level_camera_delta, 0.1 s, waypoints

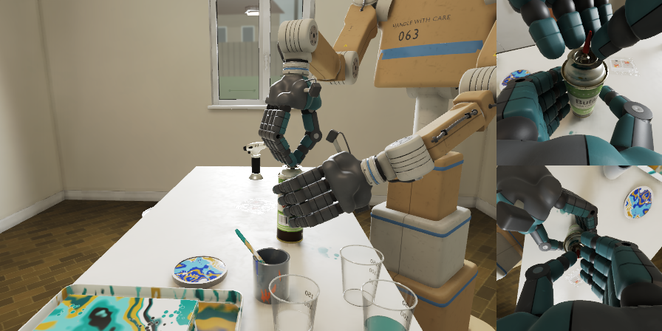R 99 152 795, -6 100 -5, -96 -7 -26, 6, tips 0 -18 180, 43 13 183, 14 13 183, -14 13 183, -43 13 183. L 111 261 770, -78 47 42, 48 0 88, 59, tips 0 52 180, 43 -32 183, 14 -33 183, -14 -32 183, -43 -32 183. Camera 365, 0 22 98, 100 1 0

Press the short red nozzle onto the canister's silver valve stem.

R500489499500500500502t500500500i500502500m500502500r500502500l500502500 L501500499500500500486t500484498i500507498m500507498r500508498l500507498
